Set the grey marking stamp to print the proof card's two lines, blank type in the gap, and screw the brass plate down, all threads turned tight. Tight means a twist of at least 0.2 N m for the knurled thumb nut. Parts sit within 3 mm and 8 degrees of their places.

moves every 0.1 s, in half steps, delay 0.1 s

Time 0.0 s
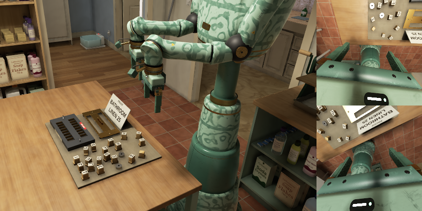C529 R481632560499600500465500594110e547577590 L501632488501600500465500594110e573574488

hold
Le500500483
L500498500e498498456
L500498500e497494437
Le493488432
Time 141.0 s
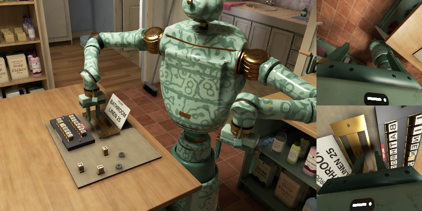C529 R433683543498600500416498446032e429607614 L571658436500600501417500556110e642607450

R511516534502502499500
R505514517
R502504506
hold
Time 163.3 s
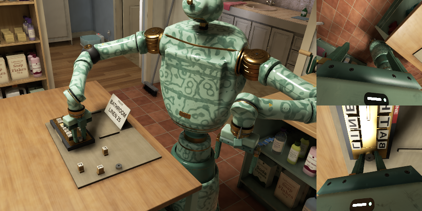C529 R422690506500600500569500572035e425616576 L571658436501600501417500556110e642607450

hold
R501500502500492500500
R501500502500452500500
R499500503500408500500
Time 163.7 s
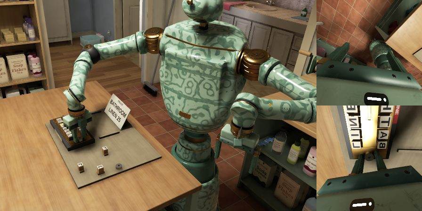C529 R422690506500600500564500577032e425616576 L571658436501600501417500556110e642607450

R500498500500384500500e500500500
R500498500500380500500
R500498500500380500500
R501500502500380500500
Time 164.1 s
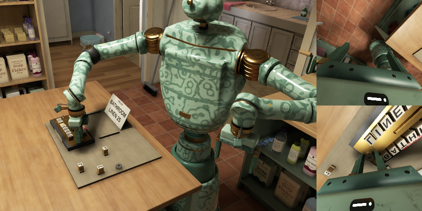C529 R422690506500600500475500597032e426617576 L571658436501600501417500556110e642607450

R500500500500382500500
R501500502500382500500
R501500502500380500500
R501500502500380500500
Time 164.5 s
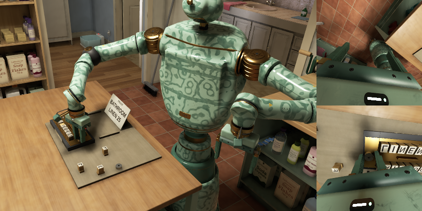C529 R422690506500600500409500542032e426619577 L571658436501600501417500556110e642607450

R500500500500380500500
R500498500500380500500
R500498500500380500500
R500500500500380500500
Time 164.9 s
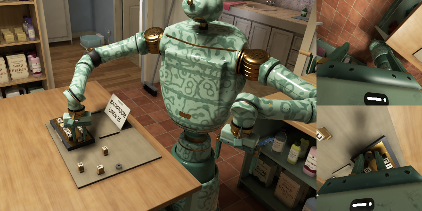C529 R422690506500600500410500456032e427621577 L571658436501600501417500556110e642607450

R500500500500380500500
R502500499500380500500
R503498501500382500500e501500502
R501498502499380498500
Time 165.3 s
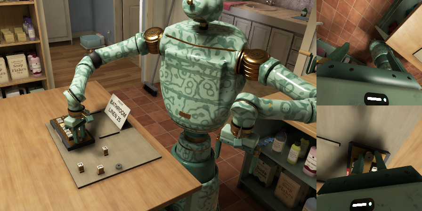C529 R422690506500600500477500403032e427623577 L571658436501600501417500556110e642607450

R500498500499380498500
R500500500498380501500
R501500502498382501500
R501500502500380500500
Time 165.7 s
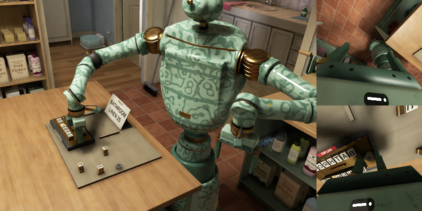C529 R422690506500600500561500420032e428624577 L571658436501600501417500556110e642607450

R500500500500380500500
R500498500500382500500
R500498500499382498500
R501500502499388498481
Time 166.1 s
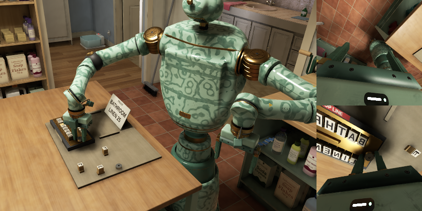C529 R422690506500600500600500496032e428626577 L571658436501600501417500556110e642607450

R501500502500428500500
hold
hold
R500498500500508500500
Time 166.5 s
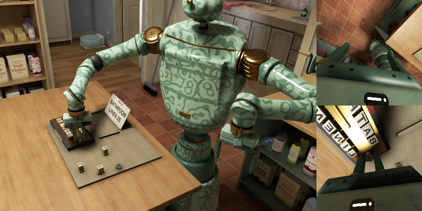C529 R422690506500600500596500528025e428627577 L571658436501600501417500556110e642607450

R500498500500550500500
R500498500500594500500
R500498500500614500500
R500498500501618502500
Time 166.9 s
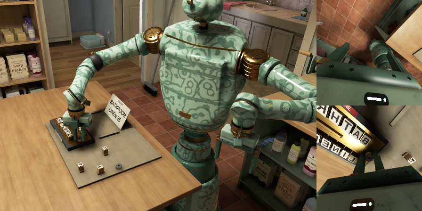C529 R422690506501600500596499472025e428626577 L571658436501600501417500556110e642607450

R500498500501620502500
R500498500501620502500e495486498
R498498501501620502500
R498498501501618502500
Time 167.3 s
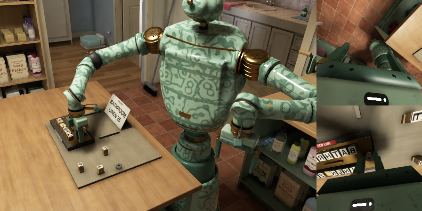C529 R422690506500600499538499408025e427624577 L571658436501600501417500556110e642607450

R498498501503620501500
R498498501503620501500
R498498501503620501500
R499498503503620501500
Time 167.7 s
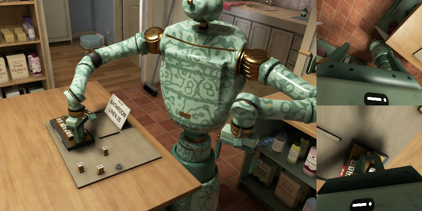C529 R422690506500600499453500412025e427622577 L571658436501600501417500556110e642607450

R499498503503620501500
R499498503502620499500
R499498503500620500500
R499498503500620500500
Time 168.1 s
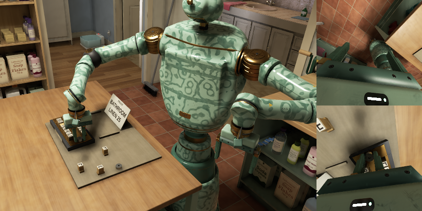C529 R422690506500600500402500481025e427621577 L571658436501600501417500556110e642607450

R499498503502620499500
R500498504502620499500
R501498504500620500500e495486498
R501498504500618500500
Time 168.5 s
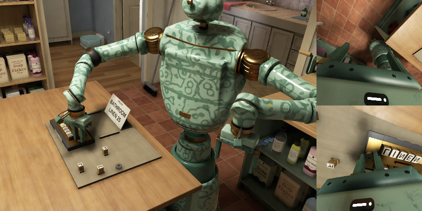C529 R422690506500600500423500564025e426619576 L571658436501600501417500556110e642607450

R501498504500620500500
R501498504502620499500
R501498502502620499500
R501498502500618500500
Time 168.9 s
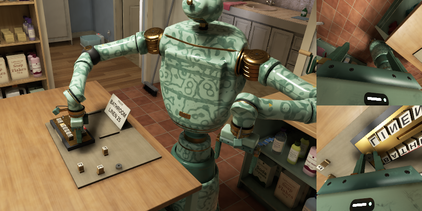C529 R422690506500600500501500600025e425617576 L571658436501600501417500556110e642608450

R501498502500620500500
R501498502502612499500
R501498502502570499500
R501498502500526500500
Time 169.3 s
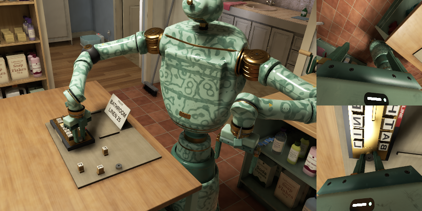C529 R422690506500600500568500573025e425616576 L571658436501600501417500556110e642608450

hold
hold
R500498500500500500510
R500498500500500500507
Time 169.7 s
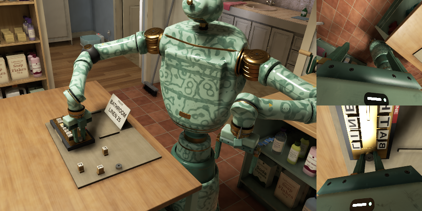C529 R422690506500600500569500572025e425616576 L571658436501600501417500556110e642608450

hold
hold
R501500502500492500500
R501500502500450500500
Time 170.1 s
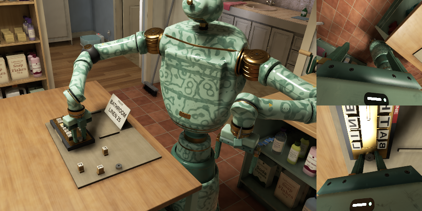C529 R422690506500600500568500573032e425616576 L571658436501600501417500556110e642608450

R501498502500406500500
R502498499500386500500
R502500499500382500500
R501500502500380500500
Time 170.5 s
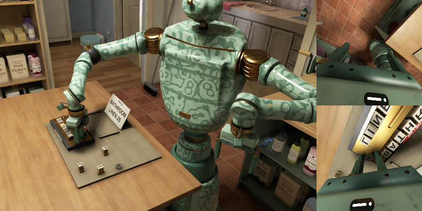C529 R422690506500600500498500600032e426618576 L571658436501600501417500556110e642608450

R501500502500378500500e502502499
R501500502500380500500
R500498500500382500500
R500500500500382500500
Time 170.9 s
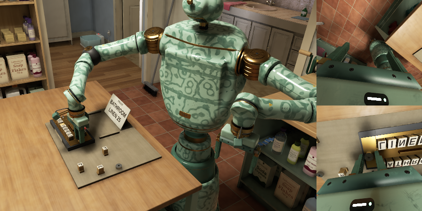C529 R422690506500600500421500561032e426619576 L571658436501600501417500556110e642607450

R500500500500380500500
R500500500500380500500
R500498500500380500500
R501498502500380500500
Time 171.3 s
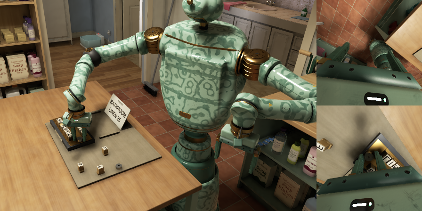C529 R422690506500600500403500478032e427621577 L571658436501600501417500556110e642607450

R501498502500380500500
R500500500500380500500
R502500499500382500500
R502500499500380500500
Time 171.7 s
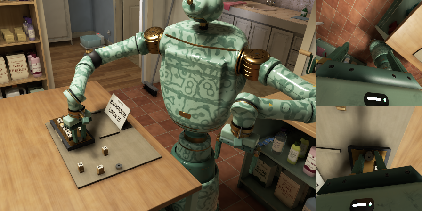C529 R422690506500600500446500416032e427622577 L571658436501600501417500556110e642607450

R501498502499380498500
R501500502499382498500
R500500500498382501500e499502498
R500500500498380501500
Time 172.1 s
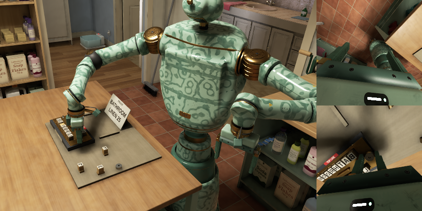C529 R422690506500600500542500409032e427624577 L571658436501600501417500556110e642607450

R500498500500380500500
R501498502500382500500
R501500502500382500500
R501500502500382500500
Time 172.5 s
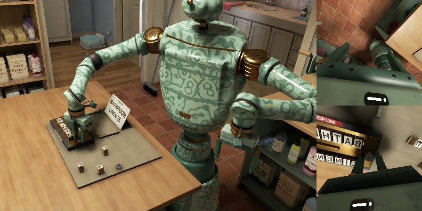C529 R422690506500600500597500475032e428625577 L571658436501600501417500556110e642607450

R500498500499388498480
R500498500499430498500
R500500500500474500500
hold
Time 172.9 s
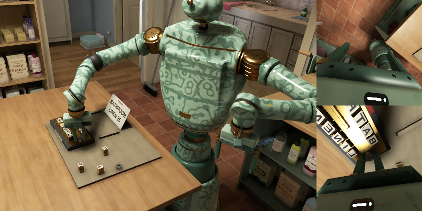C529 R422690506500600500596500528025e428627577 L571658436501600501417500556110e642607450

R500500500500508500500
R500500500500550500500
R500500500500594500500
R500500500500616500500
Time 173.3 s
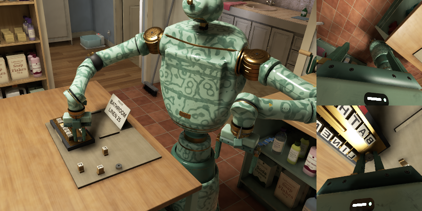C529 R422690506500600500600500494025e428626577 L571658436501600501417500556110e642607450

R500500500500620500500
R500500500501620502500
R500500500501618502500
R498500501501620502500
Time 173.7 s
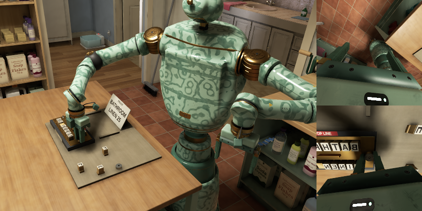C529 R422690506500600500558500419025e428625577 L571658436501600501417500556110e642607450

R498500501501620502500
R498500501501620502500e495486498
R499500503501620502500
R499500503502620499500
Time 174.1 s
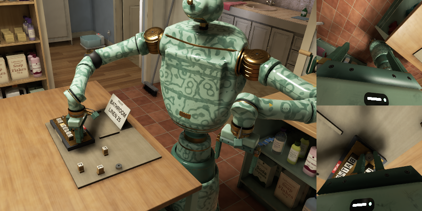C529 R422690506500600499474499404025e427622577 L571658436501600501417500556110e642608450

R499500503502620499500
R499500503503620501500
R499500503503620501500
R499500503502620499500
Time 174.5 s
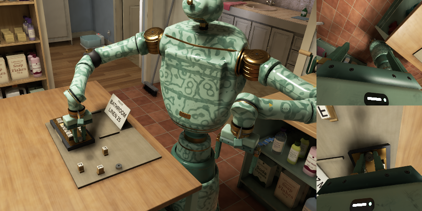C529 R422690506500600500408500460025e426621577 L571658436501600501417500556110e642608450

R499500503500618500500
R499500503500620500500
R499500503500620500500
R499500503500618500500
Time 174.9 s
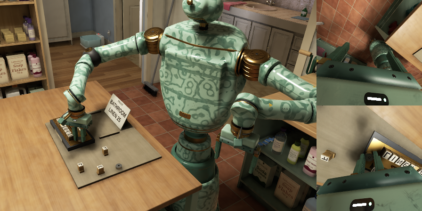C529 R422690506500600500411500545025e426620576 L571658436501600501417500556110e642608450

R501500502500620500500
R501500502502622499500
R501500502502620499500
R501498502501618502500e497484497
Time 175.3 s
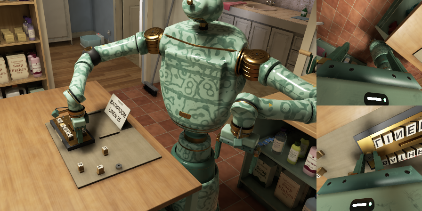C529 R422690506500600500479500598025e426618576 L571658436501600501417500556110e642608450

R501498502501620502500
R501498502500620500500
R501498502500612500500
R501498502500570500500
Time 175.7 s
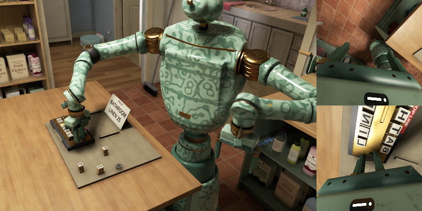C529 R422690506500600500561500579025e425616576 L571658436501600501417500556110e642608450

R501498502500524500500
hold
hold
R501498502500500500510
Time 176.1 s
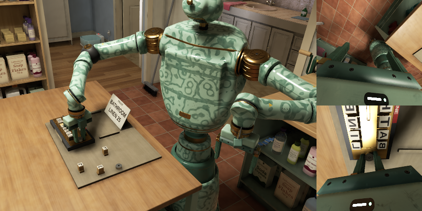C529 R422690506500600500569500572025e425616576 L571658436501600501417500556110e642608450

R501498502500500500507
R500498500500492500500
R500500500500452500500
R502500499500410500500
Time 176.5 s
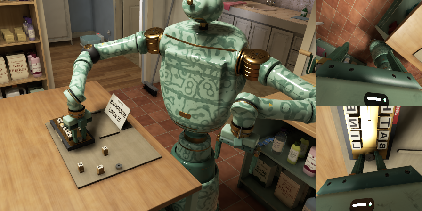C529 R422690506500600500558500581032e425616576 L571658436501600501417500556110e642607450

R500500500500388500500
R500500500500384500500
R501500502500384500500
R500498500500386500500
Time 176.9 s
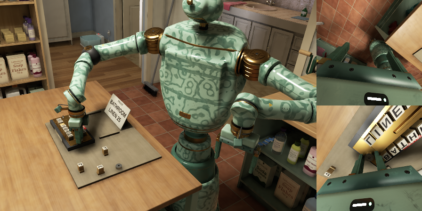C529 R422690506500600500478500598032e426618576 L571658436501600501417500556110e642608450

R501500502500384500500
R500500500500384500500
R501500502500384500500
R500498500500386500500
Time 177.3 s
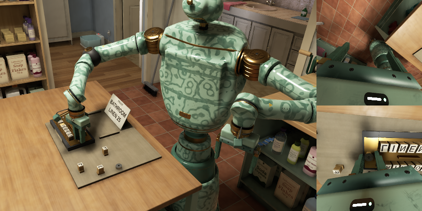C529 R422690506500600500412500547032e426620577 L571658436501600501417500556110e642608450

R500498500500386500500
R500500500500384500500e501500497
R501500502500384500500
R500498500500384500500
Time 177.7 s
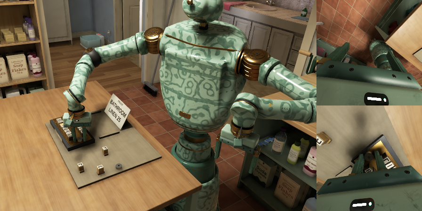C529 R422690506500600500406500465032e426621577 L571658436501600501417500556110e642607450

R503500501500384500500
R502498499500384500500
R501500502500384500500
R500500500500384500500
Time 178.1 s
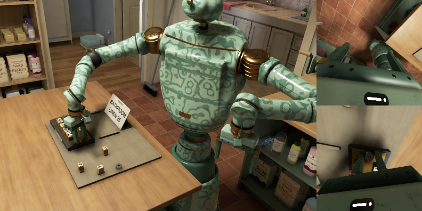C529 R422690506500600500465500406032e427622577 L571658436501600501417500556110e642607450

R500500500500384500500
R500498500500384500500
R501498502499386498500
R501498502497394499481
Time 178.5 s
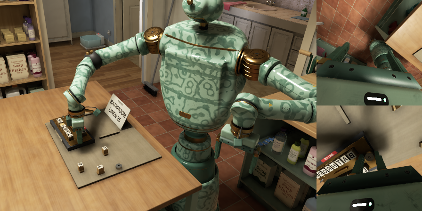C529 R422690506500600500548500412032e428624577 L571658436501600501417500556110e642607450

R501500502498432501500
R500500500500474500500
hold
R500500500500508500500
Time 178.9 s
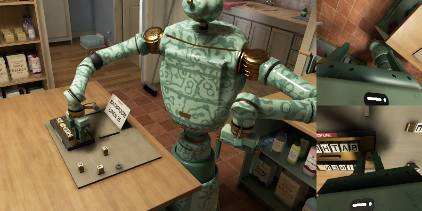C529 R422690506500600500573500431024e428625577 L571658436501600501417500556110e642607450

R500500500501546502500
R500500500501586502500
R498500501501606502500
R498500501501610502500
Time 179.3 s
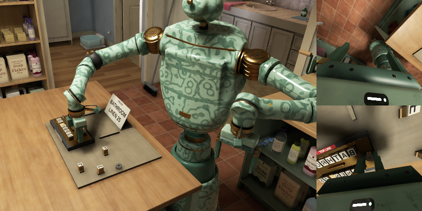C529 R422690506500600500528500404024e428624577 L571658436501600501417500556110e642607450

R498500501501610502500
R499500503501610502500e495486498
R499500503502610499500
R499500503502610499500
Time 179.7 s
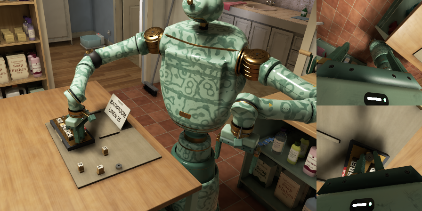C529 R422690506500600500450500414024e427622577 L571658436501600501417500556110e642607450

R499500503502610499500
R499500503502608499500
R499500503502610499500
R499500503502610499500
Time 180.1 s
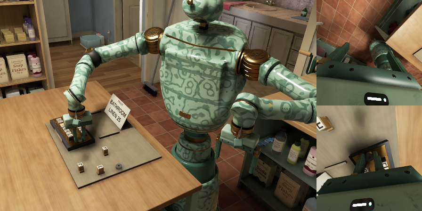C529 R422690506500600499403500477024e426621577 L571658436501600501417500556110e642607450

R499500503502610499500
R501500502502608499500
R501500502502610499500
R501500502500612500500
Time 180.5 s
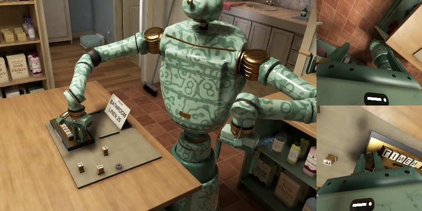C529 R422690506500600500416500554025e426620576 L571658436501600501417500556110e642607450

R501500502500610500500
R501500502500612500500
R498500501500612500500
R498498501500602500500
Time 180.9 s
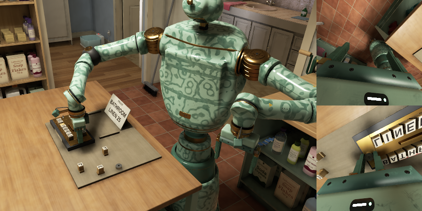C529 R422691506500600500480500598026e426618576 L571658436501600501417500556110e642607450

R499498503500568500500
R501498502500526500500
hold
hold
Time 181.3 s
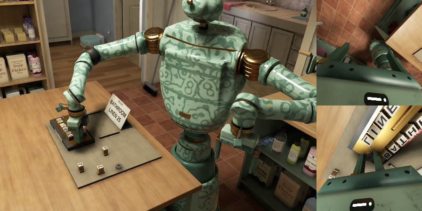C529 R422691506500600500510500599025e426618576 L571658436501600501417500556110e642607450

R501498502500530500500
R501498502501554502500
R500498500501544502500
R500498500500518500500
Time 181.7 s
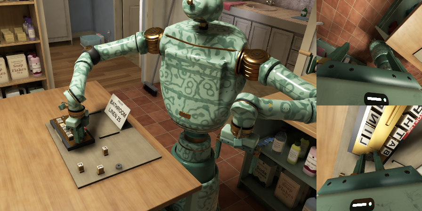C529 R422690506500600500534500594025e426617576 L571658436501600501417500556110e642607450

hold
hold
R500500500500534500500e499490496
R500500500500562500510
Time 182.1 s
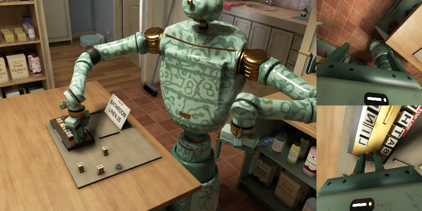C529 R422691506500600500543500590025e425617576 L571658436501600501417500556110e642607450

R500498500500550500507
hold
hold
R503496501
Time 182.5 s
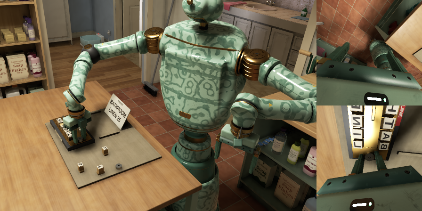C529 R422690506500600500562500578032e425616575 L571658436501600501417500556110e642607450

R501474502
R502454499500498500506
R509462494500490500500
R519482488500476500500
